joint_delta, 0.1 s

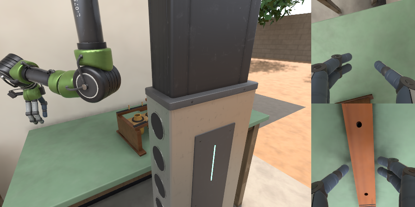R joints 57 25 43 23 -101 34, 354 -568 28, 0 0 -100, -6 -100 0, 55, tips 0 -37 146, 12 36 147, -12 36 146. L joints 46 -7 109 35 -82 120, 381 439 172, 0 0 -100, 96 -27 0, 44, tips 0 31 146, 12 -30 147, -12 -30 147. Torso joints 797. Base. Camera -415 262 475, 84 -39 -38, -44 -90 -4

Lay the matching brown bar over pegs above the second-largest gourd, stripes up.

R501514458498527488501t500501500i500500500m500500500 Lt500500500i500500500m500500500 B500500500
